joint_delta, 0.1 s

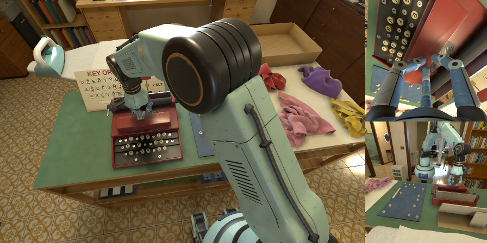R joints -33 36 81 -5 56 35, 473 313 957, 0 -1 -100, 100 1 0, 19, tips 0 -10 147, 18 10 149, -18 10 149. Torso joints 277. Base. Head -8 56. Camera 43 200 1515, 55 -8 -83, -14 -99 0

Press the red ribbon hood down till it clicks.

R499499506500495501482t500505500i491495497m509495497 B500500500 E500499
